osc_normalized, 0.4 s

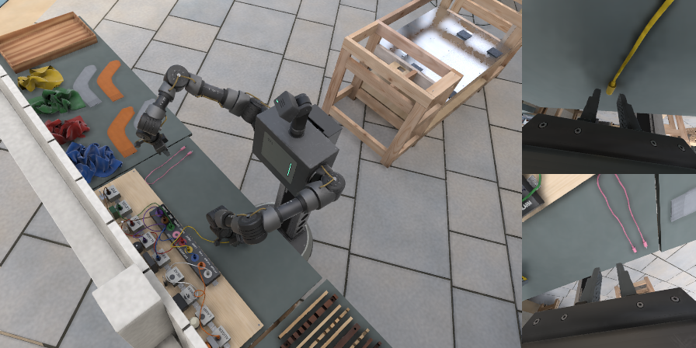R 463 -428 244, -33 5 -94, -17 -98 0, 27. L 371 96 32, -54 24 -81, -40 -92 0, 30. Base. Camera 923 640 1745, -41 -38 -83, -77 63 9

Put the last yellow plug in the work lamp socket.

[0.000, 0.000, 0.000, 0.000, 0.000, 0.000, 0.50, 0.005, -0.001, -0.073, 0.000, 0.000, 0.000, 0.50, 0.000, 0.000, 0.000]
